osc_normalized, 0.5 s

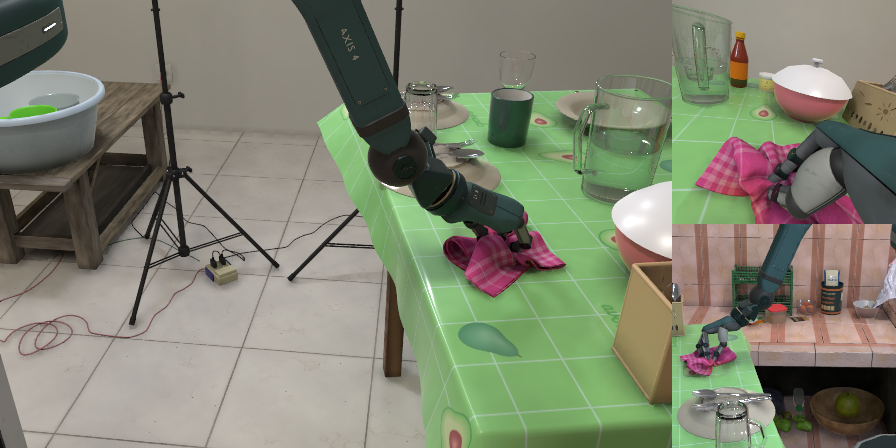R 711 238 817, 19 48 -86, 96 -26 7, 2, tips 14 35 123, 21 46 124, 5 57 121. Camera 573 -662 1331, -10 87 -48, 99 11 1

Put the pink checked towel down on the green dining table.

[0.067, -0.354, 0.202, -0.003, 0.003, -0.132, 1.00, 0.000, 0.000, 0.000, 0.000, 0.000, 0.000, 0.000, 0.000, 0.000]
